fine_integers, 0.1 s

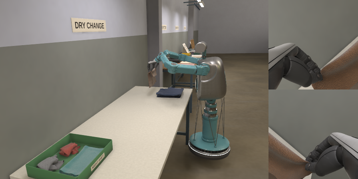R 674 -82 1118, 24 0 -97, 97 0 24, 0, tips 14 36 125, 22 51 126, 6 52 126. L 672 128 1116, 25 0 -97, -97 0 -25, 0, tips 17 -35 125, 21 -50 125, 8 -49 126. Base. Camera -45 2395 1539, 36 -89 -26, -93 -37 -5
67370,-8239,111755,20934,20904,2597,0,1423,3637,12451,2186,5120,12587,619,5153,12568,67173,12780,111603,-20846,20940,-2614,0,1691,-3474,12485,2078,-4962,12504,815,-4920,12596,0,0,0

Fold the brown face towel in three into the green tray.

66896,-8234,112329,20945,20909,2550,0,1858,6633,11088,1917,3109,11581,504,4165,12041,66784,12753,112121,-20858,20948,-2576,0,1879,-6489,11171,1910,-3240,11641,503,-3853,11954,-3,7,0
